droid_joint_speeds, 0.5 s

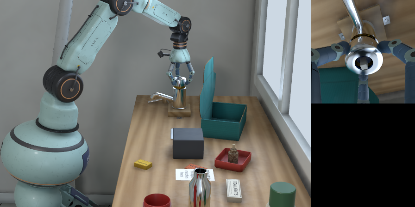R joints -35 23 86 -7 62 2, 431 295 149, 1 0 -100, 82 58 1, 50, tips 0 -32 145, 29 18 146, -28 17 145. Torso joints 184. Base. Camera 225 -1808 749, 5 95 -32, 100 -5 0

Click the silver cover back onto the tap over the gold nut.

[0.01, 0.02, 0.03, 0.00, -0.05, 0.00, 0.75, 0.000, -0.002, 0.002, 0.001, -0.003, -0.002, 0.000, 0.000, 0.000, 0.000, 0.000, 0.000, 0.000]
